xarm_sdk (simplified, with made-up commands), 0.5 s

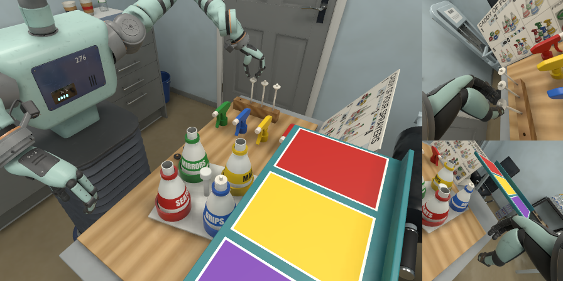R 454 -230 254, 0 0 -100, 97 26 0, 38, tips 13 14 105, 20 64 105, 5 65 106. L 420 482 181, 0 0 -100, -82 -58 0, 17, tips 13 -25 105, 20 -54 105, 5 -54 105. Base. Camera 792 -306 607, -44 61 -66, 82 57 -2
right.set_servo_cartesian([454.0, -230.4, 254.3, 180.0, 0.1, 105.1])
right.set_gripper_position(405)
right.move_thumb(12.6, 13.8, 104.7)
right.move_index(20.1, 64.5, 105.4)
right.move_middle(5.1, 65.0, 105.5)
left.set_servo_cartesian([419.9, 482.3, 181.4, 179.9, 0.2, -54.8])
left.set_gripper_position(181)
left.move_thumb(12.5, -24.6, 104.6)
left.move_index(20.0, -54.4, 105.4)
left.move_middle(5.4, -54.3, 105.5)
base.move(0.0, 0.0, 0.0)

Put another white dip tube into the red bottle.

right.set_servo_cartesian([454.0, -230.2, 254.3, 180.0, 0.1, 105.1])
right.set_gripper_position(406)
right.move_thumb(12.8, 13.6, 104.7)
right.move_index(20.1, 64.3, 105.4)
right.move_middle(5.1, 65.1, 105.5)
left.set_servo_cartesian([420.4, 482.2, 172.2, 179.9, 0.2, -54.9])
left.set_gripper_position(146)
left.move_thumb(12.5, -27.6, 104.6)
left.move_index(20.0, -51.4, 105.4)
left.move_middle(5.4, -51.3, 105.5)
base.move(0.0, 0.1, 0.0)
